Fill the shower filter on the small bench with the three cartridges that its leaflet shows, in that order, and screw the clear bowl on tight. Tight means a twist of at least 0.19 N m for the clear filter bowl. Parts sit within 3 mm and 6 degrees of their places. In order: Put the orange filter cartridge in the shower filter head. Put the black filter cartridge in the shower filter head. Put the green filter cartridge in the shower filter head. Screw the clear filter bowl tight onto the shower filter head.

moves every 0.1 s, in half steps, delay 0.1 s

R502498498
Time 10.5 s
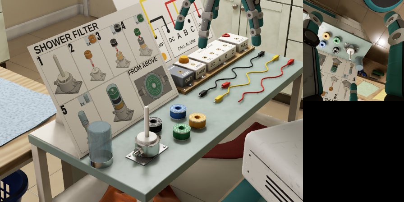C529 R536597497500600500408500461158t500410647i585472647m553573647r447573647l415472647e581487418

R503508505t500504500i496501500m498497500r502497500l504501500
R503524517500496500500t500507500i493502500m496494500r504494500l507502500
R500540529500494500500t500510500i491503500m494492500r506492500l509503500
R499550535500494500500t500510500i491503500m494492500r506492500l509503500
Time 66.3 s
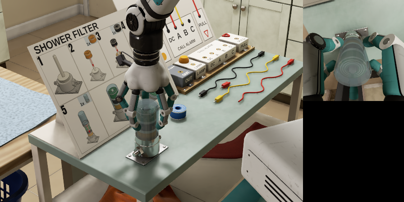C529 R497659511500600500597500476069t500457647i540486647m526534647r476535646l458487646e544526455

R502478498t500495500i505499500m502505500r497503500l496499500
R502456498m503504500r497504500l496499500
R502428498
R504408499m501502500l498499500
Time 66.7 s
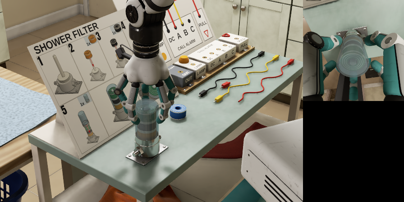C529 R496653511500600501597500476078t500453647i544485647m527538647r473538646l456486646e545523453

R504398499
R502402498
R502422498
R502446498
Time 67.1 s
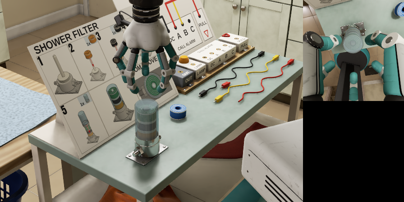C529 R497632511500600501597500476080t500452647i545485647m528539647r472539646l454485646e551512447

R502470500
hold
hold
hold
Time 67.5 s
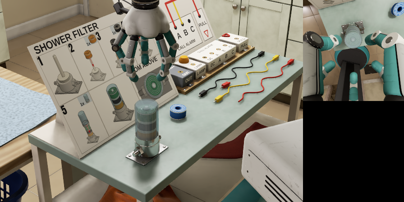C529 R496627511500600501597500476080t500452647i545485647m528539647r472539646l454485646e552509445

hold
hold
hold
R504500499
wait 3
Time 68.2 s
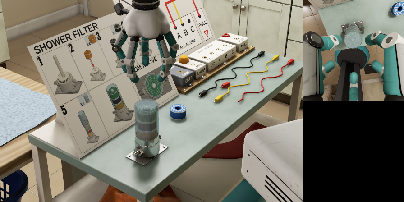C529 R497627511500600500597500476080t500452647i545485647m528539647r472539646l454485646e552509445

hold
hold
hold
hold
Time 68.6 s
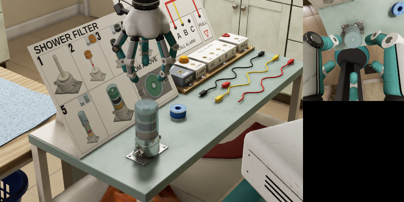C529 R497627511500600500597500476080t500452647i545485647m528539647r472539646l454485646e552509445

hold
hold
hold
hold
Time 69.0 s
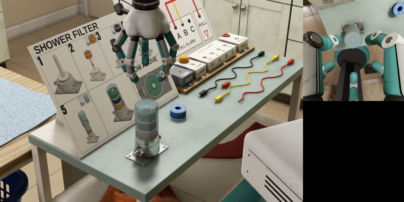C529 R497627511500600500597500476080t500452647i545485647m528539647r472539646l454485646e552509445

done
